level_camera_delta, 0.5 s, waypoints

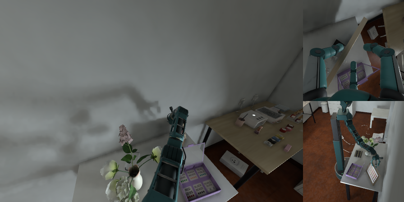R 209 588 594, 39 86 34, 85 -19 -50, 60, tips 0 -38 152, 33 19 152, -33 19 152. Base. Head -34 31. Camera 855, 0 52 85, 100 0 0

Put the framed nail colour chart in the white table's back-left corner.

R504567498500502500501t500500500i501500500m500500500 B500500500
